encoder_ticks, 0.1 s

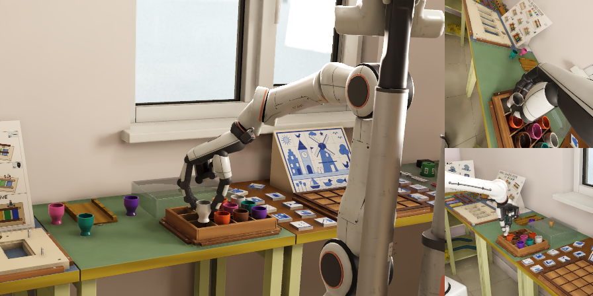R joints 22 -10 118 22 58 -82, 532 -59 873, 2 1 -100, 90 43 3, 31, tips 21 39 176, 34 91 178, 9 91 178, -14 61 80, -31 59 72. Torso joints 281. Base. Camera -564 1143 1382, 64 -74 -22, -75 -66 4
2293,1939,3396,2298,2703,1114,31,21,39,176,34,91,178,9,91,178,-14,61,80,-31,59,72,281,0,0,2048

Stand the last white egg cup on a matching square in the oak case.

2292,1941,3407,2309,2688,1109,16,21,51,173,33,84,176,9,86,176,-15,61,80,-30,59,73,281,0,0,2048
